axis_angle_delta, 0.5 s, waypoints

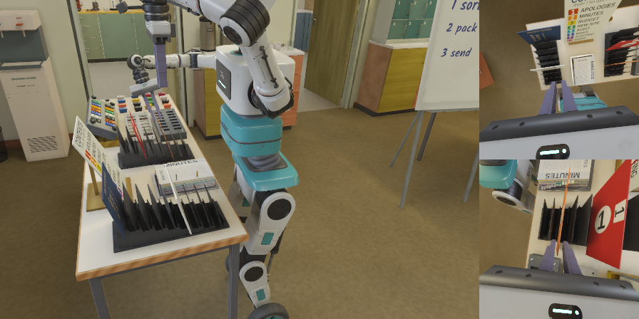R 366 -368 956, -25 32 -91, 97 6 -24, 18. L 361 146 1267, 0 0 -100, 6 -100 0, 14. Base. Camera 425 1107 1540, -26 -83 -49, -96 29 3

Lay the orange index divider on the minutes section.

right position: 0.2 0.0 0.4; gripper: 0.0
left rotation: 0.29 0.89 -0.34 0.1
base: 0.0 0.0 0.0
